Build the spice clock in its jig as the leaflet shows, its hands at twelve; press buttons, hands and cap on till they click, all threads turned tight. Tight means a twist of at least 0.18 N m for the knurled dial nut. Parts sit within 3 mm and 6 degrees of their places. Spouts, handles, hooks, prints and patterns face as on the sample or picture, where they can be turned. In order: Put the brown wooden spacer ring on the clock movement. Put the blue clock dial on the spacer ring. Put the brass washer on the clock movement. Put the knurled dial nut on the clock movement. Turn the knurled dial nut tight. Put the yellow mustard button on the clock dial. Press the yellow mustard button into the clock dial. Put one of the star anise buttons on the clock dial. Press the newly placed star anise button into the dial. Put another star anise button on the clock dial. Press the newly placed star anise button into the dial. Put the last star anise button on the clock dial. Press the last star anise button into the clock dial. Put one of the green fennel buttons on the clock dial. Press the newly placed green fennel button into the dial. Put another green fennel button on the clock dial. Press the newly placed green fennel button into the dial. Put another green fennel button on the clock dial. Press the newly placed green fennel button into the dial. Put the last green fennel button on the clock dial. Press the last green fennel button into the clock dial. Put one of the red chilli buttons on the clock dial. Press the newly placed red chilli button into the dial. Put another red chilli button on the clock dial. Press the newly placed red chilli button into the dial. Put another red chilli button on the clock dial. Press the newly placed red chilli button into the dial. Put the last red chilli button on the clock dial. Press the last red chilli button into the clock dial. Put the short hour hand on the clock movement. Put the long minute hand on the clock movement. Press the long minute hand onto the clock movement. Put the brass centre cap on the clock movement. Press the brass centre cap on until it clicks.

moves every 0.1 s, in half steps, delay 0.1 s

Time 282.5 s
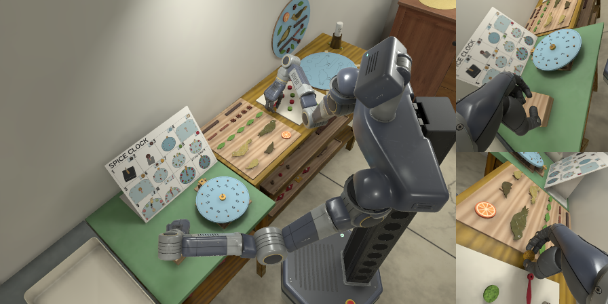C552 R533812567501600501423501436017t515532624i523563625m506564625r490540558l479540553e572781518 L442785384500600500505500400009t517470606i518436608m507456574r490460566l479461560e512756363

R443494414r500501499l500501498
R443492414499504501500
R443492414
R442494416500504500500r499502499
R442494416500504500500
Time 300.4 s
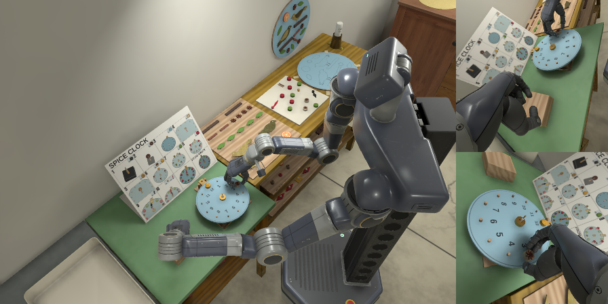C552 R487810459500600500401500490027t515526624i524568625m506568625r490540564l478539558e579793483 L442785384500600500505500400009t517470606i518436608m507456574r490460566l479461560e512756364

R500498500501502501500t500503500i500495500m500495500
R500498500501512501500t500503501m500495500
R503498500500520500500i499500500m500501500
R504498501500514500500t500502499i499498499m500499499
R503500500t500503499i499497499m500498499r500500499l501500499
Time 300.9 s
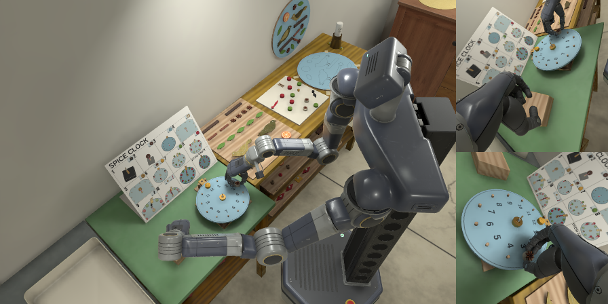C552 R486809459500600500400500499020t515529625i524564626m506564626r490540566l478539560e579793483 L442785384500600500505500400009t517470606i518436608m507456574r490460566l479461560e512756364

Rt500501500i500499500m500498500l500500499
Rt500499500i501501500m500500501r500500501l499500500
Rt500497500i501502500m500502500r500500501l500500501
Rt500496500i500504500m500503500
Rt500496500i500504500m500504500
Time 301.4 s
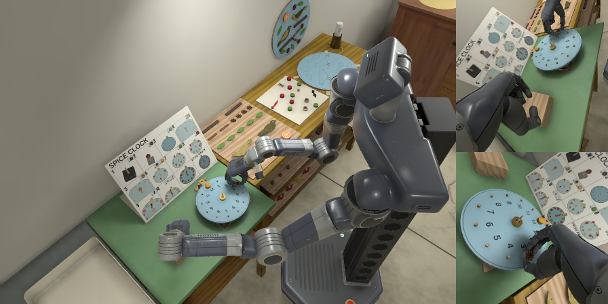C552 R486810459500600500400500500022t515527624i525565625m506565626r490540566l478539560e579793483 L442785384500600500505500400009t517470606i518436608m507456574r490460566l479461560e512756364

Rm500504500
Rt500499500
Ri499500500m500501499
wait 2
Rt500501500
hold
Rt500505500i500496500m500496500
Rt500506500i500495500m500490500
R503498503500502500500i500495500m500496500
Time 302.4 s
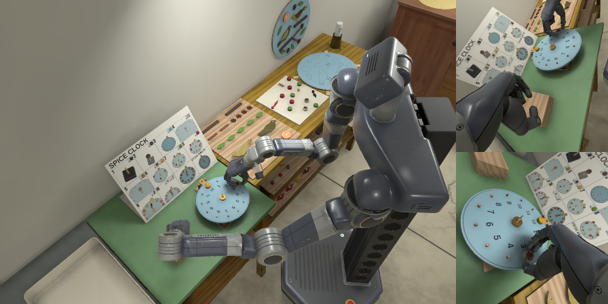C552 R486810459500600500400500500027t515526625i523567625m506568625r490540566l478539560e579793483 L442785384500600500505500400009t517470606i518436608m507456574r490460566l479461560e512756364

R503498503499510501500t500505500i500495500m500495500
R503500500499518501500t500503499i500498499m500498499l501500499
R503500500500514500500t501508497i499496498m500496498r500500497l501500498
Rt501507498i499497499r500500498
Rt500502500i500499500m500499500r500500499l499500500
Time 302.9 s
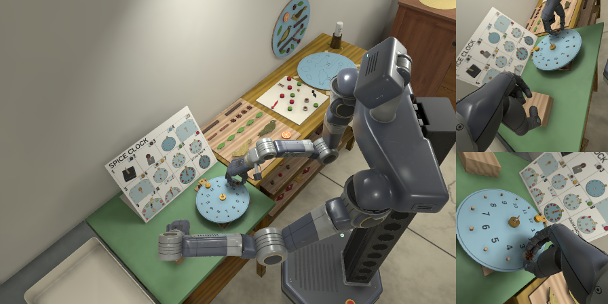C552 R486810459500600500400500509018t515530624i524564625m506563625r490540566l479539559e578793483 L442785384500600500505500400009t517470606i518436608m507456574r490460566l479461560e512756364

Rt500498501i500501501m500501501r500500502l499500502
Rt500497501i500502501m500502501
Rt500496500i500503500m500504500
Rt500495500i500504500m500505500
Ri500503499l501500500
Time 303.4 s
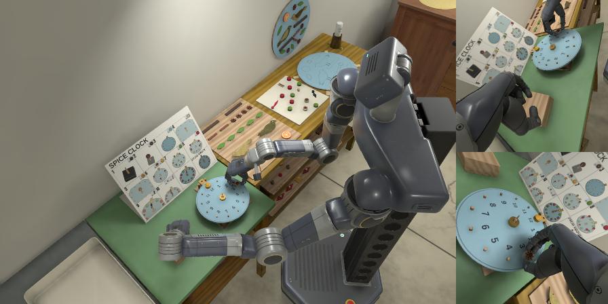C552 R486810459500600500400500509025t515527625i524567626m506566626r490540566l478539560e578793483 L442785384500600500505500400009t517470606i518436608m507456574r490460566l479461560e512756364

Rt500499500m500501500
hold
hold
Rm500500499
Ri500499500
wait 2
R503492500
R501484499499498499500
R496478499
R487476502
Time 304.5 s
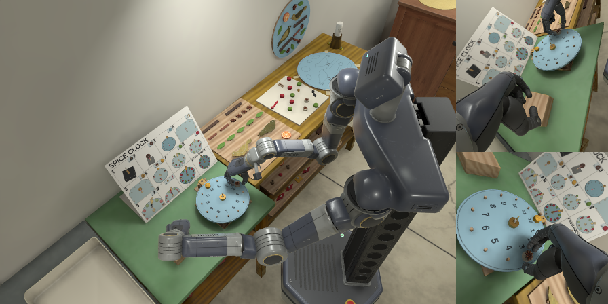C552 R487808459500600500400500509029t515525625i524568625m506569625r490540566l479539560e577793483 L442785384500600500505500400009t517470606i518436608m507456574r490460566l479461560e512756364

R478488504
R469500504
R479512502
R496520502
R504524501t500501499
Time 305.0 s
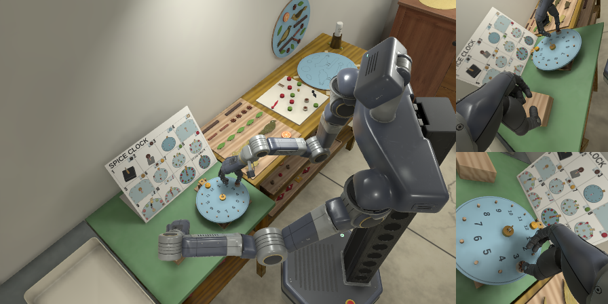C552 R480806459501600499400501508029t515524625i524568625m506569625r490540566l479539560e571792484 L442785384500600500505500400009t517470606i518436608m507456574r490460566l479461560e512756364

R504530501
hold
R501530501
Rt501501501
hold
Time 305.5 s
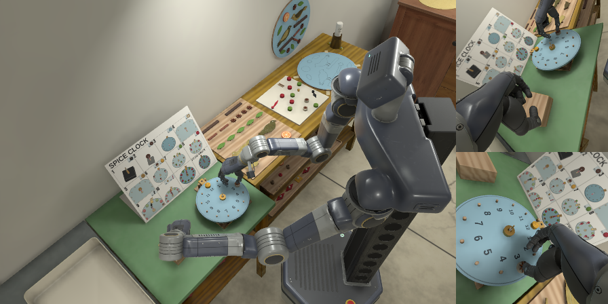C552 R480807459500600499400500508030t514524623i524568625m506569625r490540566l479539560e570791484 L443785384500600500505500400009t517470606i518436608m507456574r490460566l479461560e512756364

R506526503
R506508503t502503501
R506490505t502500501i500503500m500502500
R518484522t501498501
R537484542502502504500
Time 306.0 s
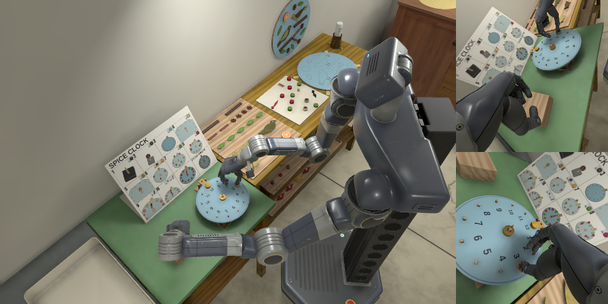C552 R481806459502600499400502508029t515525625i524569625m506569625r490540566l479539560e570792484 L442786384500600500505500400009t517470606i518436608m507456574r490460566l479461560e512756364

R555492562t499498500
R564500575501504501500
R565504580500504500500
R564506581500504500500
R564506581500506500500
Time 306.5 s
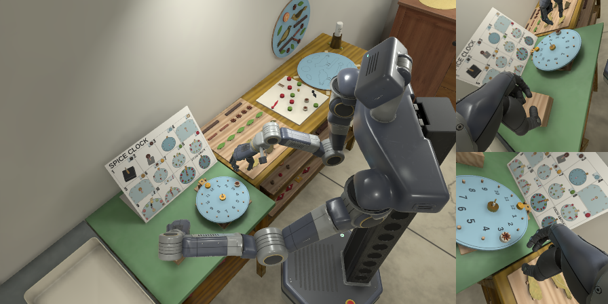C552 R494805476500600499401500511033t515523625i524571625m506571625r490540566l479539560e587793480 L442785384500600500505500400009t517470606i518436608m507456574r490460566l479461560e512756363

R565504580501506499500
R567504581501506499500
R567504581
R564506581500504500500
R564506581500506500500
